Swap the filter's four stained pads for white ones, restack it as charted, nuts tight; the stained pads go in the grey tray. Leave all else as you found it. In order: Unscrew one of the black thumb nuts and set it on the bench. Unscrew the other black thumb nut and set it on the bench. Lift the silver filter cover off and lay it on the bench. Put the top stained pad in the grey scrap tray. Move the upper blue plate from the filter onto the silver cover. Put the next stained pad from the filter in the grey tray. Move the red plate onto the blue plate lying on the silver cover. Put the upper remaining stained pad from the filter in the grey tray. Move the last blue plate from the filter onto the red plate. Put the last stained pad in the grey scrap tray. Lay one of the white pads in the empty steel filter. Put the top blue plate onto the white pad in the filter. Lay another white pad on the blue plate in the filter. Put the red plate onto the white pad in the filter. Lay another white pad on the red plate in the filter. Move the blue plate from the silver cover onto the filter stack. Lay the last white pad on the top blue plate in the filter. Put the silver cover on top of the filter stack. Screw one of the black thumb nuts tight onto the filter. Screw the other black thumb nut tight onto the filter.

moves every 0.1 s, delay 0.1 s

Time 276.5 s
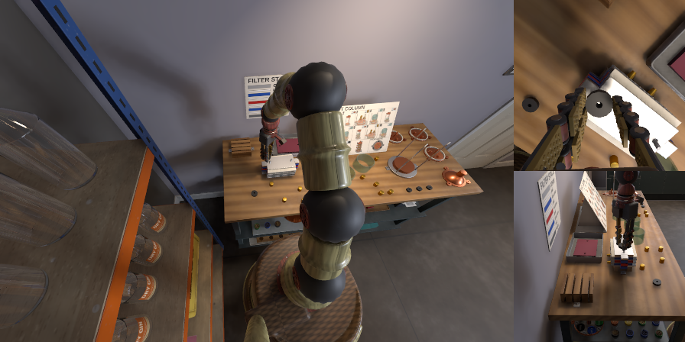C556 R516694403500600499566501575033e529553326

hold
hold
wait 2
R500499499
hold
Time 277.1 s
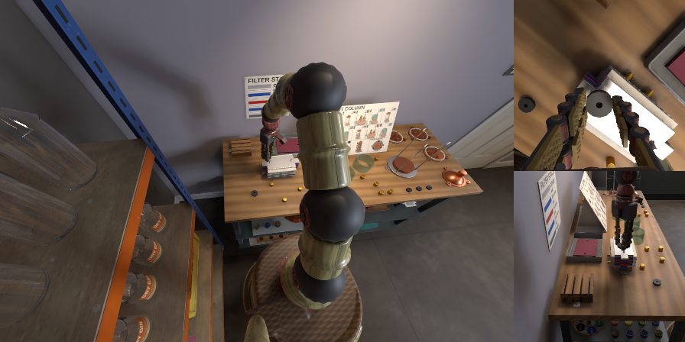C556 R515694403500600500566500575033e529553326

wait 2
R501499498
R503500496
R504500495
R505500495
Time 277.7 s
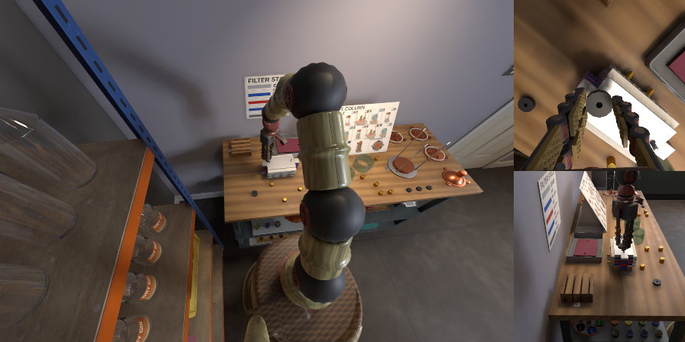C556 R516695402500600500566500575033e529553326

R505500496
R505501496
R504501496
R503502496
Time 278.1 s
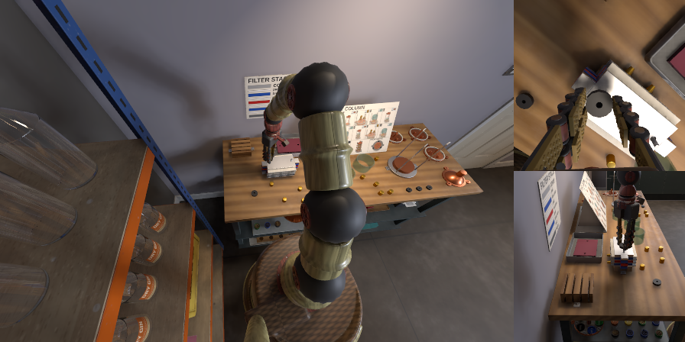C556 R518696401500600500566500575033e530553325

R502502497
R501503498
R500503499
R500503500
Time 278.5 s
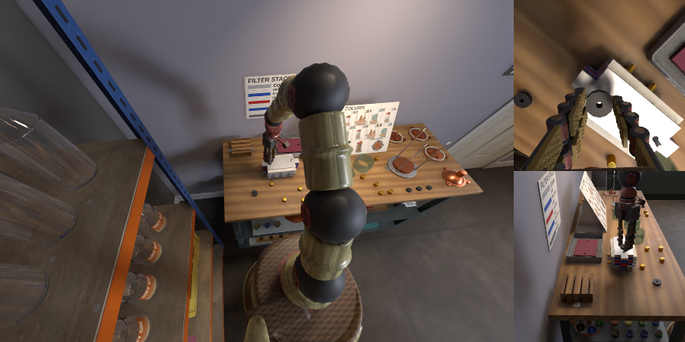C556 R518698400500600500566500575033e530554326

R500502500
R500503499
R500503499
R500503499
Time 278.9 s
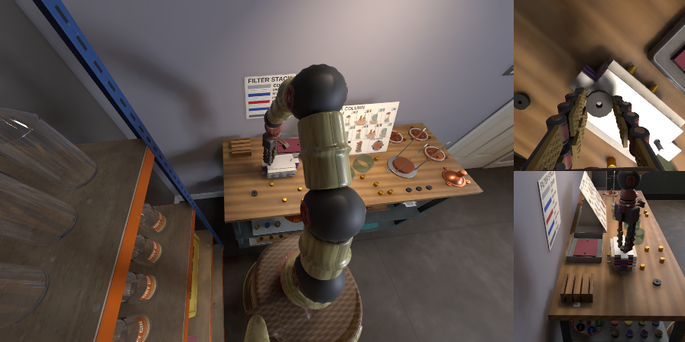C556 R518700401500600500566500575033e530555327

R500503499
R500503499
R500501500
hold
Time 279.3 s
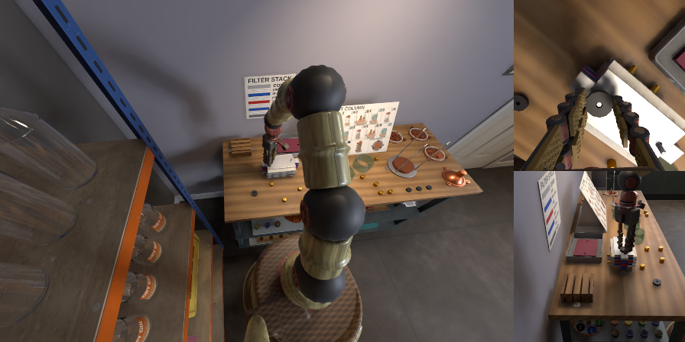C556 R518701401500600500566500575033e530555328

hold
R500501500500522500490
R500501500500544500500
R500501500500553500500
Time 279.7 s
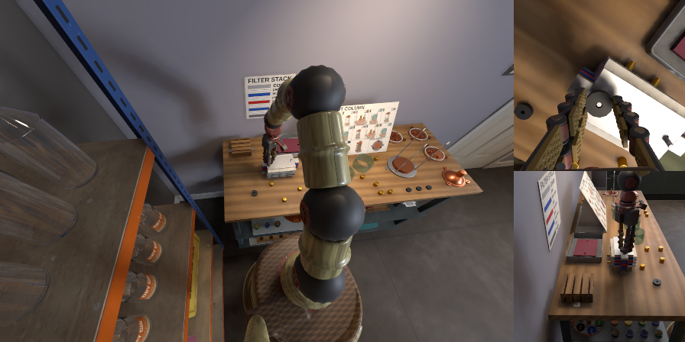C556 R518701401500600500586500551033e530555329

R500501500501554500500
R500501500501554500500
R501501500501554500500
R501501500501554500500
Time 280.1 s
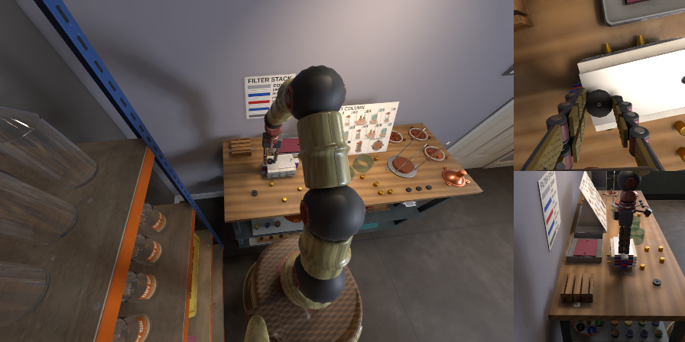C556 R518701401500600500596500473033e530555329

R501501500500554499500
R501501500500554499500
R501501500500554499500
R501501499501554499500
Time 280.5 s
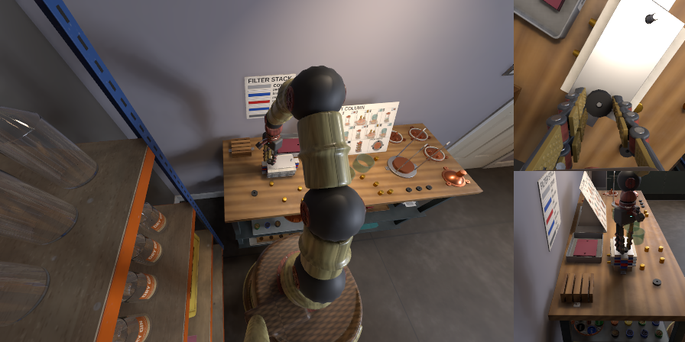C556 R518701401499600499548500412033e530556329

R501501499500554499500
R501501499500554499500
R501501499500554500500
R501501499500554500500
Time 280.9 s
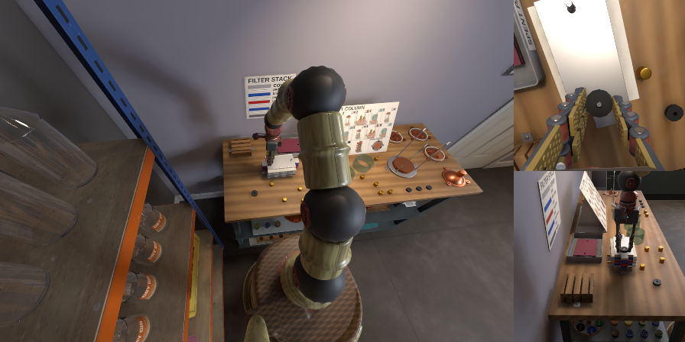C556 R518701401500600500470500405033e530556328

R501501499500554499500
R501501499500553499500
R501501498500550500510
R501501498500532500500
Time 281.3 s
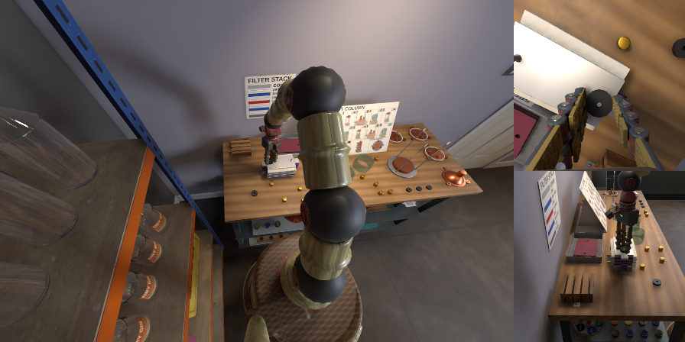C556 R518701401500600500412500453033e530556328

hold
R501501498500502500500
R500498499
hold
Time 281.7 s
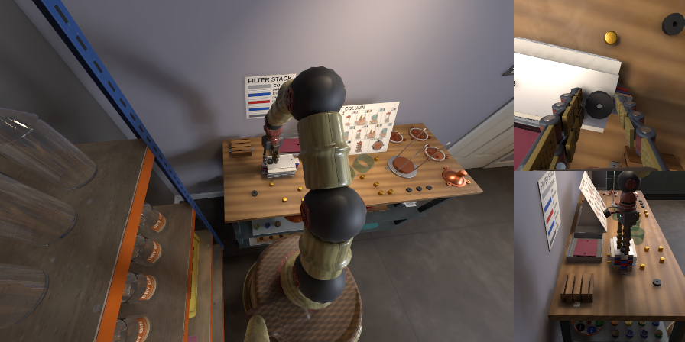C556 R518702400500600500407500463043e530556327

hold
hold
hold
R501499499500477500500
R501498499500454500500
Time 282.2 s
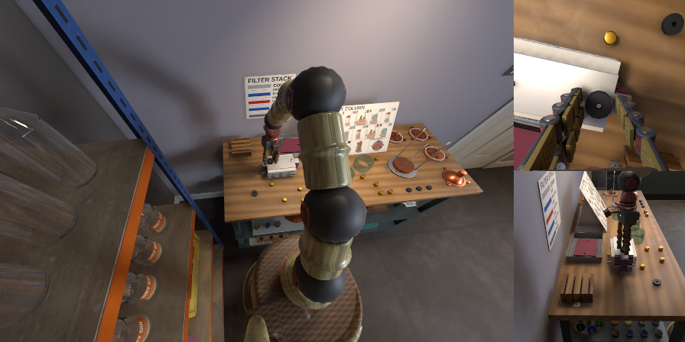C556 R518701400500600500409500459043e530556328

R500498499500446500500
R500498499500445500500
R501499499500444501500
R501499499500445501500
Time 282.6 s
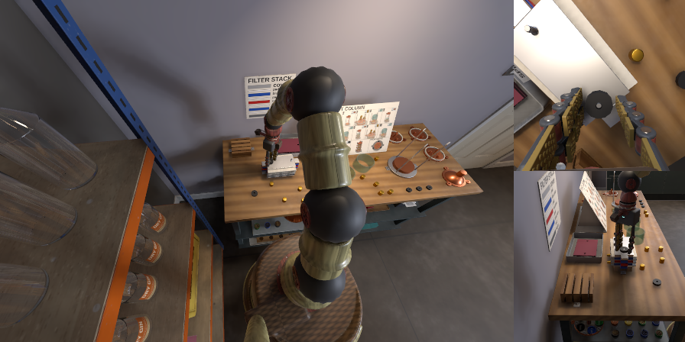C556 R518701400500600500467500405043e530556328

R501498499500445500500
R500498499500445500500
R500498499500445501500
R500499499500445501500
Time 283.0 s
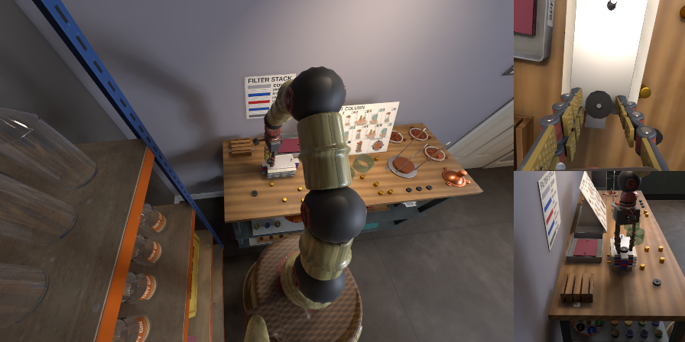C556 R518701400500600500548500412043e530556327

R501499500500445500500
R501499499500445500500
R500498499500445501500
R500498499500445501500
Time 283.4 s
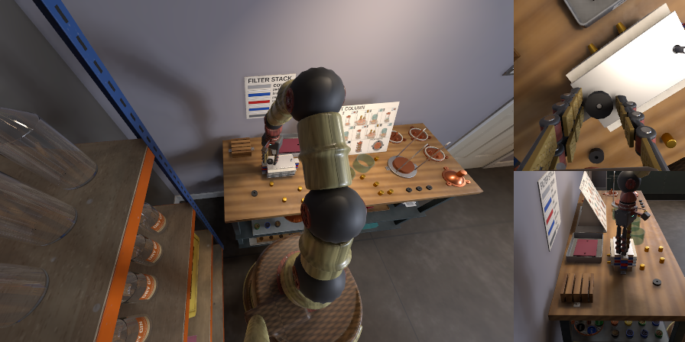C556 R519702400500600500597500476043e530556327

R500498499500444500500
R501499499501444500500
R500498499501445501500
R500498499500445501500
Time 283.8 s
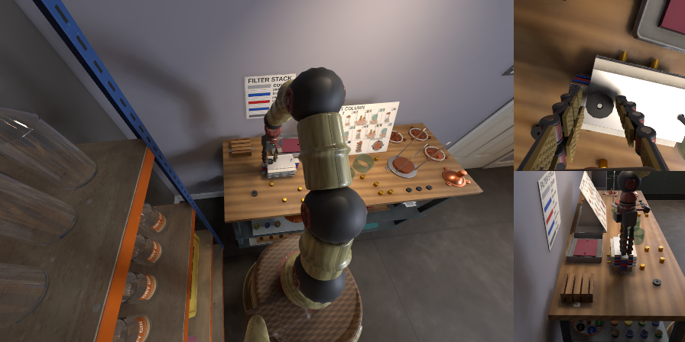C556 R519702400500600500583500556043e530556327

R501498499500445500500
R501499499500445500500
R500499499500445500500
R500499499500445500500
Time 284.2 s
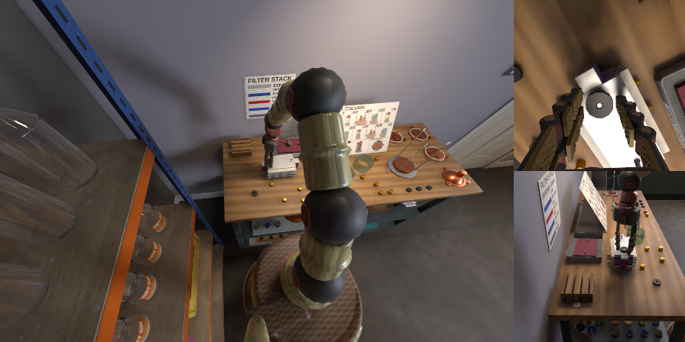C556 R518701400500600500514500599043e530556327

R500498499500445500500
R500498499500445501500
R501498499500445501500
R501499499500445501500
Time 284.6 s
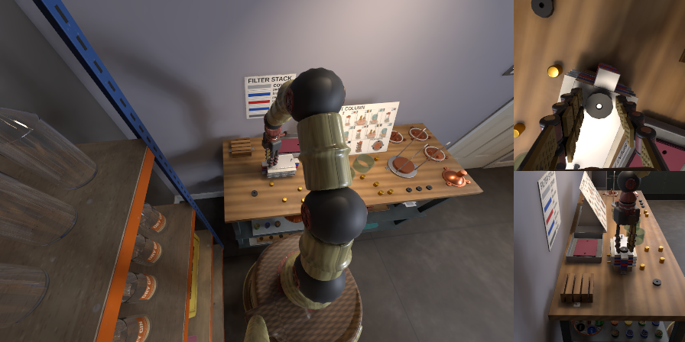C556 R518701400500600499437500577043e530556327

R500499499501445501500
R500499499501448500500
R501498499500468500500
R501498499500489500500
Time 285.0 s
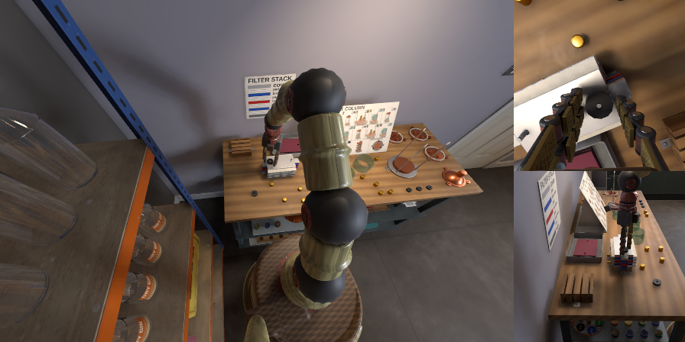C556 R518701400500600500401500511043e530556327

hold
R500499499500500500479
hold
hold
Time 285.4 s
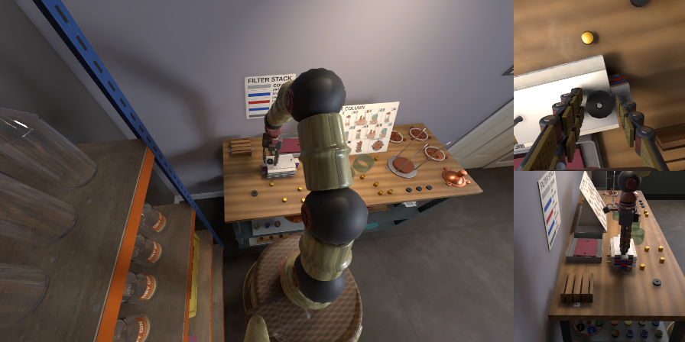C556 R518702400500600500400500507043e530556327

hold
hold
hold
hold
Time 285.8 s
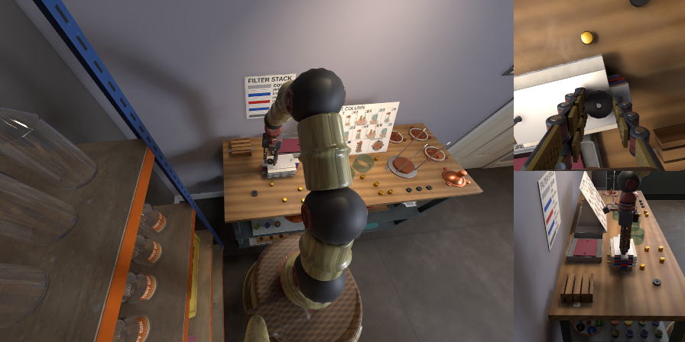C556 R518702400500600500400500507033e530556327

hold
R501498499500504500500
R501498499500523500500
R501498499500544500500
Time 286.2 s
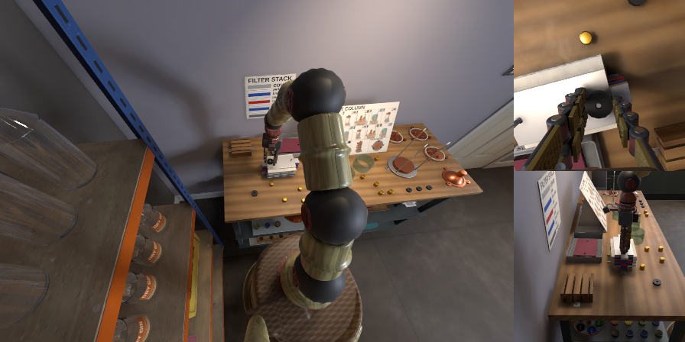C556 R519702400500600500402500522033e530556327

R501498498500554500500
R501498498500555499500
R500498498500555499500
R500498498500555500500
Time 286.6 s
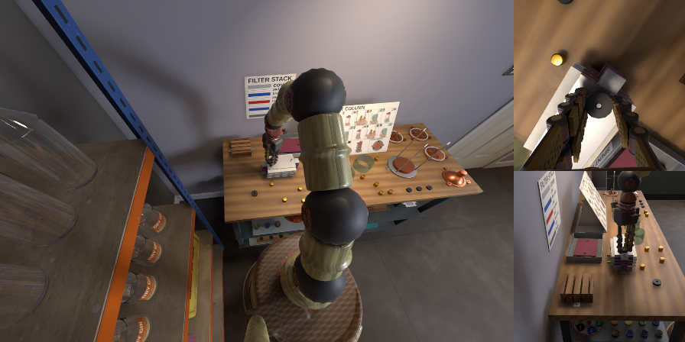C556 R519702400500600500449500586033e530556327

R500498498499556500500
R500498498499556500500
R500498499500555500500
R500498499500555500500
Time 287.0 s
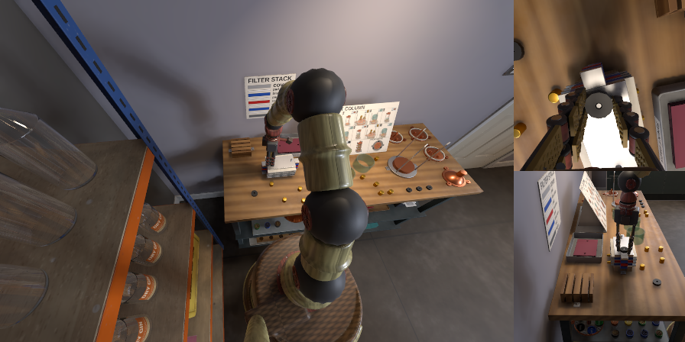C556 R519702400500600500530500595033e530556327

R500498499500555500500
R500498499500556500500
R500498499500556500500
R500498499499555500500
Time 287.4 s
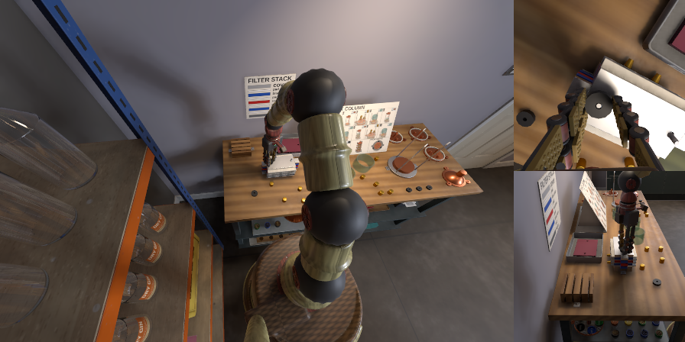C556 R519702400500600500591500542033e530556327

R500498499499555500500
R500498499500555499500
R500498500500556499500
R500498500500556499500
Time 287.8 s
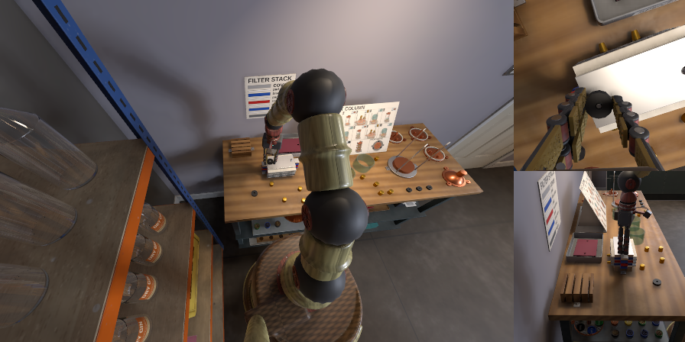C556 R519702400499600500592500461033e530557327

R500498500500555499500
R500498500500555499500
R500498500500555499500
R500498500500555499500
